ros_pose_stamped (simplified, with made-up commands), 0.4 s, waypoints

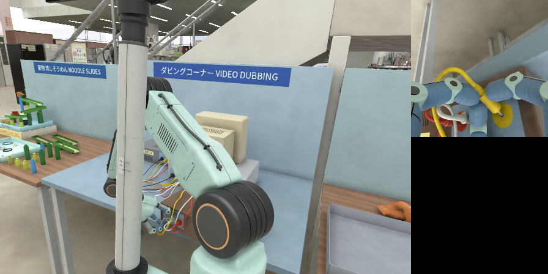R 246 348 25, 44 -43 -79, 90 23 37, 5, tips 0 -8 131, 14 7 132, -8 3 130. Base. Camera -411 -118 622, 87 40 -29, 43 -90 4
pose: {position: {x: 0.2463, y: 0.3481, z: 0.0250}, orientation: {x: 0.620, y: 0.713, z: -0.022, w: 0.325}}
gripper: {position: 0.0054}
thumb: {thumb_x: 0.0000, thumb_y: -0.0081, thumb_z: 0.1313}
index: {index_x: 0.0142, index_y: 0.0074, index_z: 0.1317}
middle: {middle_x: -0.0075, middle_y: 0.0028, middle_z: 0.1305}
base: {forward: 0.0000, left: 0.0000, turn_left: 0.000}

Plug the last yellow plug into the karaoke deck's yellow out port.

pose: {position: {x: 0.2479, y: 0.3458, z: 0.0405}, orientation: {x: 0.521, y: 0.744, z: 0.080, w: 0.411}}
gripper: {position: 0.0000}
thumb: {thumb_x: 0.0000, thumb_y: -0.0011, thumb_z: 0.1264}
index: {index_x: 0.0014, index_y: 0.0004, index_z: 0.1238}
middle: {middle_x: 0.0005, middle_y: -0.0002, middle_z: 0.1238}
base: {forward: -0.0002, left: 0.0001, turn_left: 0.001}
